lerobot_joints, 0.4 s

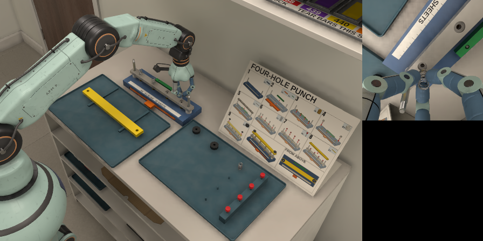R joints 3 58 59 0 59 -13, 656 -35 108, 0 -1 -100, 98 18 0, 8, tips 0 -12 146, 11 7 146, -10 6 146. Torso joints 319. Base. Camera -131 -816 1125, 49 48 -73, 70 -71 0
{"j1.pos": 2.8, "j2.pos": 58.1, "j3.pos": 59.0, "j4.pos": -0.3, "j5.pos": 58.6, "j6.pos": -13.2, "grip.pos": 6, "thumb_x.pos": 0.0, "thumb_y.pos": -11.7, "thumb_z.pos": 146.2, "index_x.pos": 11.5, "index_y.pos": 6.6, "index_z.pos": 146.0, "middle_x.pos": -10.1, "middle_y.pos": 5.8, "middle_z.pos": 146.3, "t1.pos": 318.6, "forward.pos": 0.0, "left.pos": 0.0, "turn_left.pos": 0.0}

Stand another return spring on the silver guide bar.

{"j1.pos": 2.9, "j2.pos": 58.3, "j3.pos": 59.6, "j4.pos": 0.0, "j5.pos": 57.5, "j6.pos": -13.5, "grip.pos": 0, "thumb_x.pos": 0.0, "thumb_y.pos": -3.7, "thumb_z.pos": 142.9, "index_x.pos": 1.0, "index_y.pos": 0.9, "index_z.pos": 140.6, "middle_x.pos": 0.8, "middle_y.pos": 0.6, "middle_z.pos": 140.3, "t1.pos": 318.7, "forward.pos": 0.0, "left.pos": 0.0, "turn_left.pos": 0.0}
